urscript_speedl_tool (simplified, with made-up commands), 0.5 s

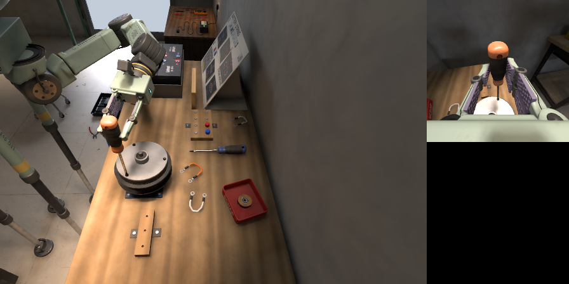R -195 378 375, -16 32 -93, -99 0 17, 32. Camera 636, 5 73 68, 100 -7 0

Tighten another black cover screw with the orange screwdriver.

speedl(in_tool([-0.001, -0.010, 0.003, -0.69, 0.00, 0.23]), a=5)
rq_move(254)
